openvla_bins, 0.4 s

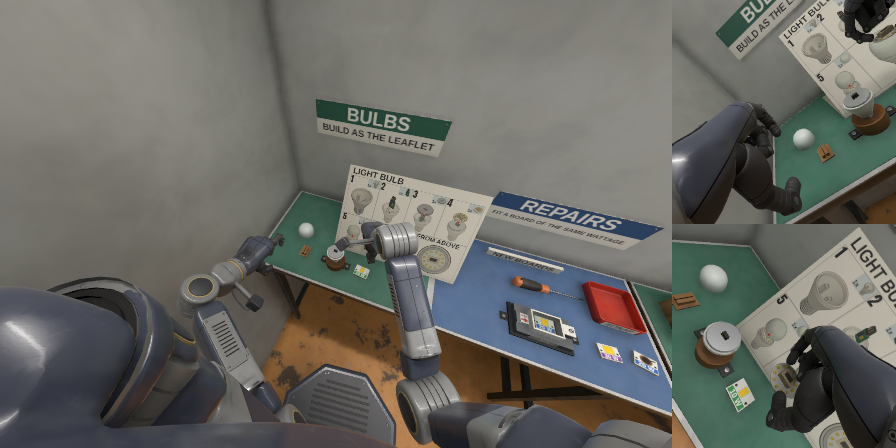R 93 76 670, 1 63 78, -10 -77 63, 23, tips 16 21 107, 17 72 107, 6 44 66, -10 41 59, -21 40 54. L -172 92 652, 21 23 95, -40 91 -13, 37, tips 15 -11 113, 15 -82 114, 6 -43 74, -10 -40 66, -21 -39 60. Base. Camera 704, 0 -63 -78

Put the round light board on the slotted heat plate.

70 114 139 128 123 122 20 128 128 128 128 128 128 128 128 128 128 128 128 128 128 128 128 128 128 128 128 128 100 128 128 128 128 128 128 128 128 128 128 128 128 128 128 128 128 128 128
